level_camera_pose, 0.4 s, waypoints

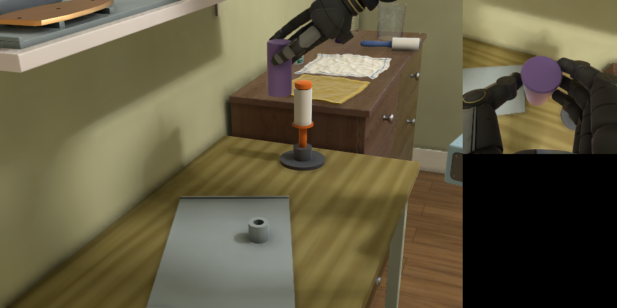R 107 316 1320, -78 60 18, 21 -3 98, 53, tips 0 -38 175, 30 35 178, 0 38 178, -30 33 177. Camera 675, -1 39 92, 100 4 0
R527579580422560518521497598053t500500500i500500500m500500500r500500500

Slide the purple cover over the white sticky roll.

R543579618424560526530497595038t500507499i500498500m500492499r500499499
